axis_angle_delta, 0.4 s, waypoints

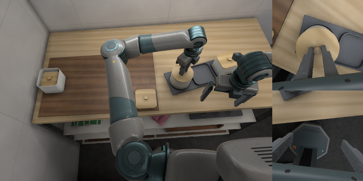R 382 -60 225, 0 0 -100, 0 -100 0, 128. L 574 82 115, 0 0 -100, 80 -60 0, 20. Base. Camera 44 210 922, 42 11 -90, 18 -98 -4

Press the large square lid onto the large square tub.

right position: 0.0 0.0 0.0
left position: 0.0 0.1 0.4; gripper: 3.5
base: 0.0 0.0 0.0
